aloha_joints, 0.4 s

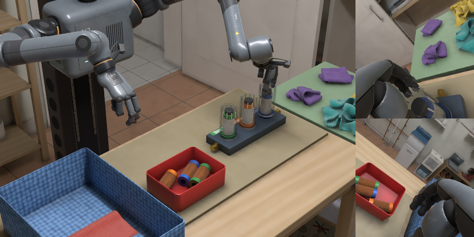R joints 73 88 -53 113 -100 73 -134, 536 -207 1078, 1 0 -100, 100 0 1, 48, tips 17 14 124, 26 79 125, 6 79 125, -13 40 66. L joints 109 59 -119 86 105 -99 155, 592 349 985, -1 -1 -100, 49 -87 0, 49, tips 16 -13 124, 26 -79 124, 6 -79 124, -14 -43 56. Torso joints 612. Base. Camera 1738 -1019 1990, -64 54 -54, 65 76 -1
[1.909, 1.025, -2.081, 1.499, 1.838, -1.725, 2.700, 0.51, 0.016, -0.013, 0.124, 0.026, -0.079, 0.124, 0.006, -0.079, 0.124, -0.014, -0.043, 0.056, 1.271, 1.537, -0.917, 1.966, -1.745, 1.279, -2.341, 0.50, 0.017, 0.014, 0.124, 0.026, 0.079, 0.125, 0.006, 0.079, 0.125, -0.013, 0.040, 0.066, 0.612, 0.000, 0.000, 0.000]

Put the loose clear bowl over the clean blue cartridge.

[1.980, 1.190, -2.151, 1.807, 1.515, -1.513, 2.392, 0.36, 0.020, -0.037, 0.120, 0.025, -0.068, 0.123, 0.006, -0.067, 0.121, -0.014, -0.043, 0.056, 1.273, 1.531, -0.918, 1.962, -1.748, 1.282, -2.341, 0.50, 0.017, 0.014, 0.124, 0.026, 0.079, 0.125, 0.006, 0.079, 0.125, -0.013, 0.040, 0.066, 0.612, 0.000, 0.000, 0.000]
